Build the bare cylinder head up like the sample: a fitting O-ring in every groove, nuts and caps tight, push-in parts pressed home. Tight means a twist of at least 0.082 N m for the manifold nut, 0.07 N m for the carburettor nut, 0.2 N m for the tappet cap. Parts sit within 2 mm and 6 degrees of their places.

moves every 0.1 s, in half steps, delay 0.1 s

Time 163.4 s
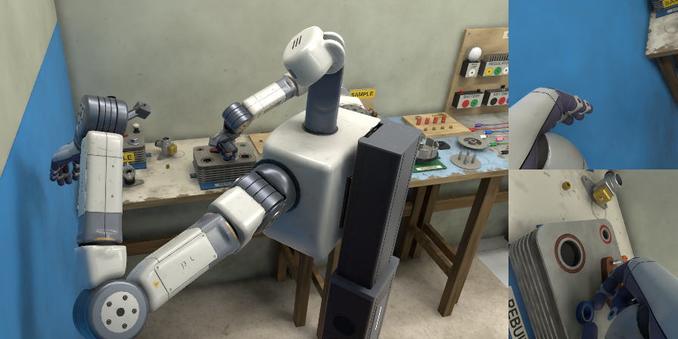C530 R484695601529594517429509570007t518531606i518561608m507544565r490542557l478541552e554625622 L420630454500600500580500440096t515512623i521394624m504394625r487393622l472396602e449640382

R497506495
R496508497
R498508500
R500508500
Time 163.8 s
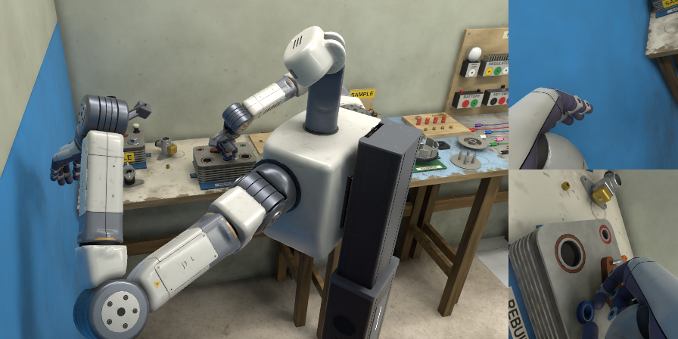C530 R484695601529594518429509570007t518531606i518562608m507544565r490542557l478541552e554626622 L420630455500600500580500440096t515512623i521394624m504394625r487393622l472396602e449640382

hold
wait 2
R502506500
R500506498
R499504496
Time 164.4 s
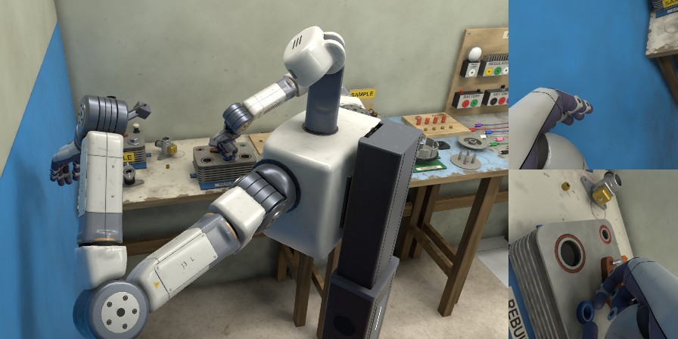C530 R484695601529594518429509570007t518531606i518562608m507544565r490542557l478541552e554626622 L420630454500600500580500440096t515512623i521394624m504394625r487393622l472396602e449640382

R497504493
R497502491
R497500493
R498502498
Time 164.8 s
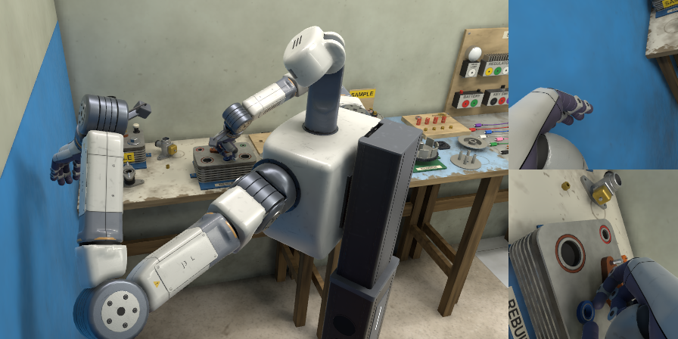C530 R484695601529594517429509570006t518532606i518562609m507544565r490542557l478541552e554626622 L420630455500600500580500440096t515512623i521394624m504394625r487393622l472396602e449640382

R500506500t500502499
hold
R500508500
R498508498
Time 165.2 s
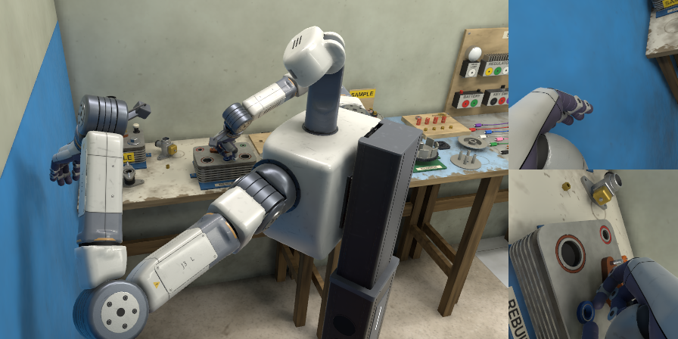C530 R484695601529594518429509570007t518531606i518562608m507544565r490542557l478541552e554626622 L420630454500600500580500440096t515512623i521394624m504394625r487393622l472396602e449640382

R497506495
R497504493
hold
hold
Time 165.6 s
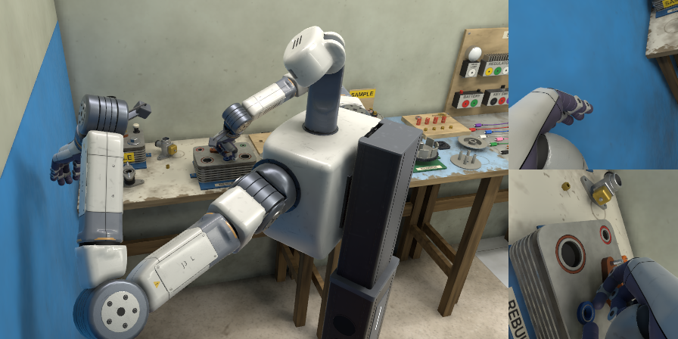C530 R484695601529594518429509570007t517531607i518562608m507544565r490542557l478541552e554626622 L420630455500600500580500440096t515512623i521394624m504394625r487393622l472396602e449640382

hold
R495496493
R493488493
hold
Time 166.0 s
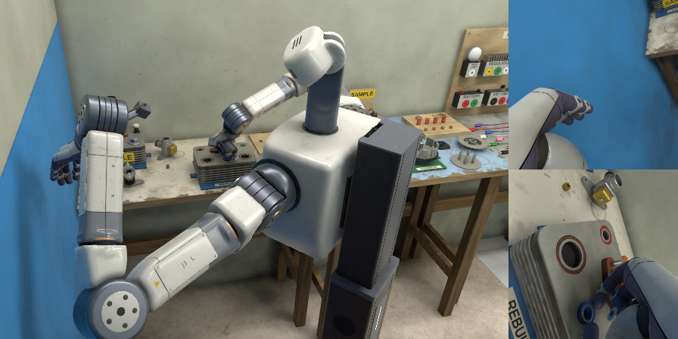C530 R484695601529594517429509570007t517531607i518563609m507544565r490542557l478541552e553626622 L420630455500600500580500440096t515512623i521394624m504394625r487393622l472396602e449640382

hold
R501498496t501502499i501494497
hold
Rt500501500
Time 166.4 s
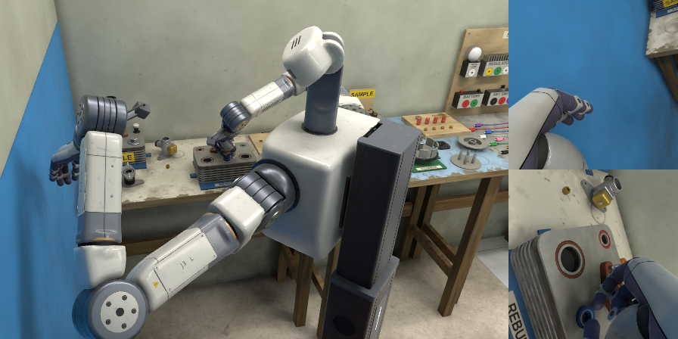C530 R483694600529594517429509570003t518534605i518561608m507544565r490542557l478541552e553625622 L420631455500600500580500440096t515512623i521394624m504394625r487393622l472396602e449640382

hold
R500498498
hold
R502500498
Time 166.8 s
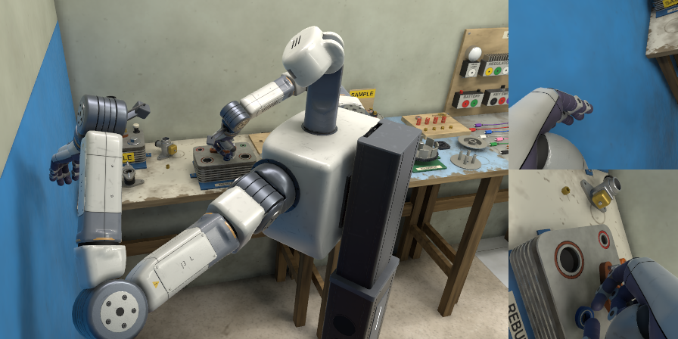C530 R483694600529594517429509570001t518535605i519558607m507544565r490542557l478541552e553625622 L420631455500600500580500440096t515512623i521394624m504394625r487393622l472396602e449640382

Rt500502500i500498500
Ri500498500
hold
Rt500502500i500498500
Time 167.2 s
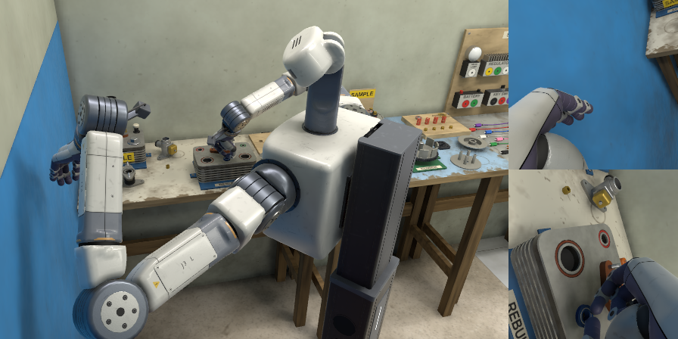C530 R483694600529594517429509570000t518537605i519554606m507544565r490542557l478541552e553625622 L420631455500600500580500440096t515512623i521394624m504394625r487393622l472396602e449640382

Rt500503502i500497502m499500509r500498509l500498507
hold
R500500500500500502500t500503501
R500498500497500508500t500504500m500500503
R500498502491500515500t500502498i501497498m500500501r501500500
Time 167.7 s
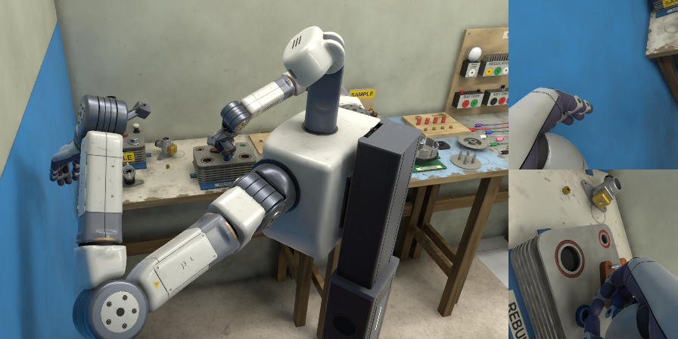C530 R483694600528594517429509570000t518539607i519552608m506544573r490540566l478539559e554625622 L420631455500600500580500440096t515512623i521394624m504394625r487393622l472396602e449640382

R502500502486500522500t500505496i501493496m500500498r500500497l501500498
R502502502483500528500t500502498i500496498m500500497
R502502502483500530500m500500497r500500497l501501497
R502500502485500526500m500500497r500500497
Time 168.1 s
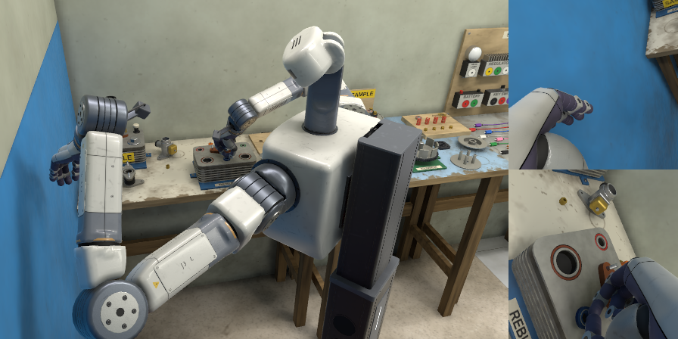C530 R483694600516598509428505569000t517540606i519551607m506543572r490540564l479539558e562627623 L420631455500600500580500440096t515512623i521394624m504394625r487393622l472396602e449640382

R502502502488500520500m500500497l500501498
R500504500491500515500t500502499i500498499r500501498
R500508500
R500514500
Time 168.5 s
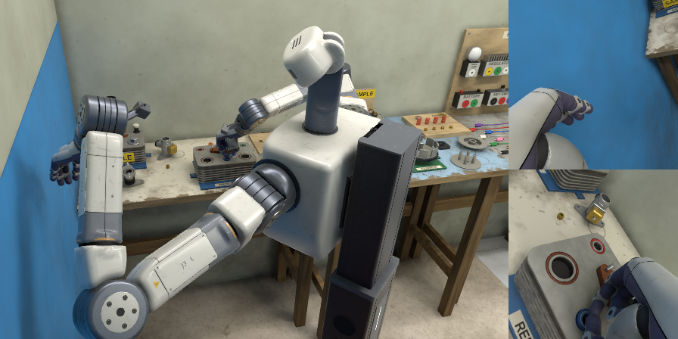C530 R482694600501600501427500569000t517540606i519551608m506543569r490541561l479540555e572630624 L420630455500600500580500440096t515512623i521394624m504394625r487393622l472396602e449640382

R500516502t500501499
R500516500i500499499
R500520500t501505498i501496498
R502524500t501508496i501493497m500501499r500500499l500500499
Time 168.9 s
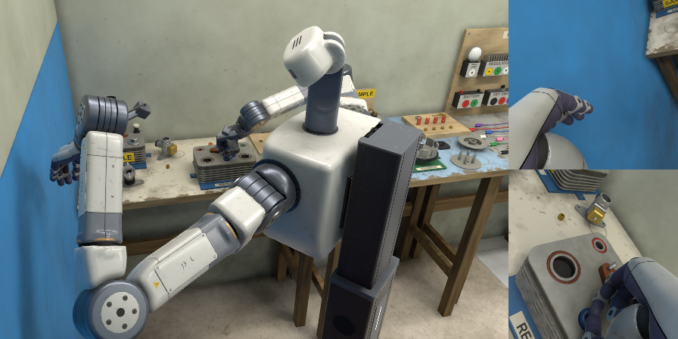C530 R482696600499600500427499569000t517539605i519550606m506543568r490541561l479540555e572631624 L420630454500600500580500440096t515512623i521394624m504394625r487393622l472396602e449640382

R502528500t502509496i502493496m500500497r500501497l500501498
R502532498i500492497
Rt502509497m500500497r500501497l500501498
Rm500501498l500500498
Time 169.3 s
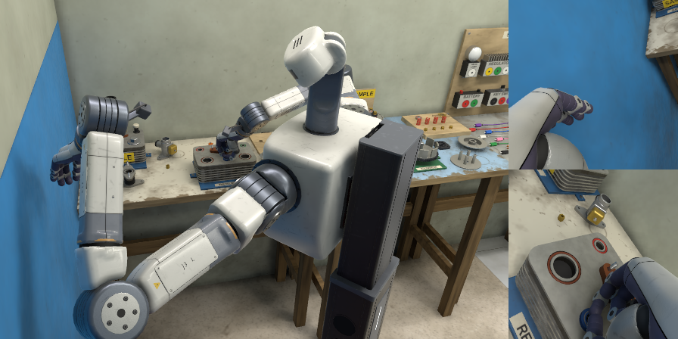C530 R482696600498600501427498569000t516540604i520550605m506544566r490542558l478541553e572632624 L420630454500600501580501440096t515512623i521394624m504394625r487393622l472396602e449640382

Rm500501498r499501498l500500498
hold
hold
hold
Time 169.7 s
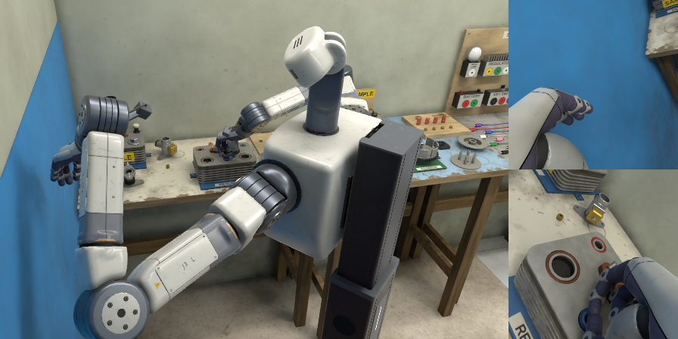C530 R482696601498600501428498569000t517540604i521550605m506545563r490543556l478541551e573632624 L420630454500600501580501440096t515512623i521394624m504394625r487393622l472396602e449641382

R501512496e491496503
R501494496e496486499
R501474496
R501456496m500501499
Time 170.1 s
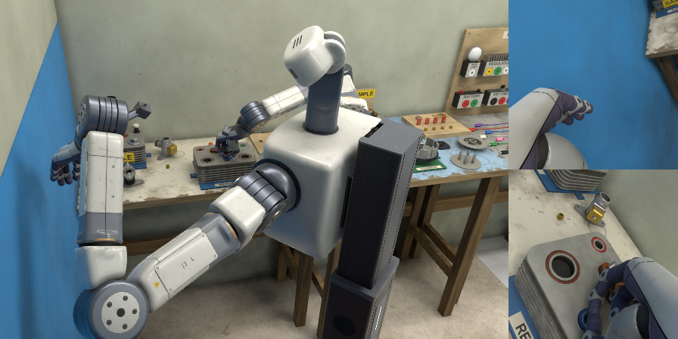C530 R482696601499600500428499569000t517541605i521550607m506545563r490543556l478541551e572631624 L420631455500600500580500440096t515512623i521394624m504394625r487393622l472396602e449641382

R502454498t502509495i500493495
R502466500
R500484502
hold
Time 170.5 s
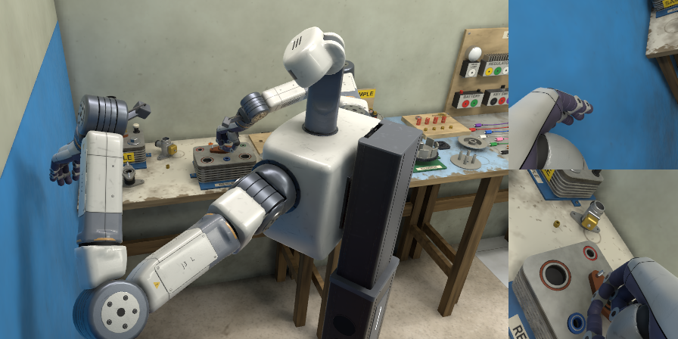C530 R482688600500600500427500569000t516541606i519550607m506546562r490543556l478541551e573628623 L420630454500600500580500440096t515512623i521394624m504394625r487393622l472396602e449640382

hold
Rt502505498i501496498m500500498r500501498l500501499
Rt501501499i500499499m500499500r500500499l500501500
R502494500t501499500i500502500m500499501r500500501l500500501
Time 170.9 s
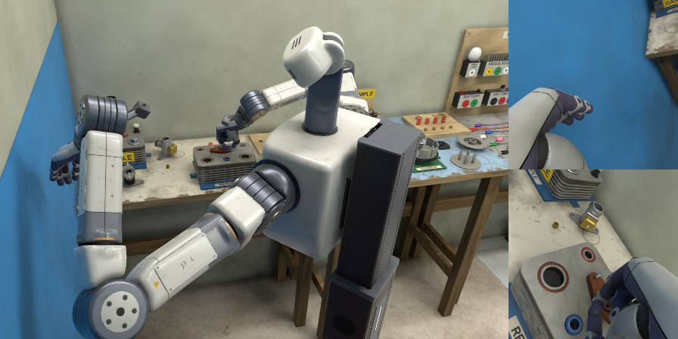C530 R482687600500600500427500569000t517540606i519550607m506546561r490543555l478542550e573627623 L420630454500600500580500440096t515512623i521394624m504394625r487393622l472396602e449640382

R504482503t500492501i499510501m500499503r500498504l501498503
R514476515500498500500t500485501i498519501m500498507r500497508l501497506
R531482534500494500500t500483500i498519500m500499511r500498505l501499505
R552500552500490500500l501499503
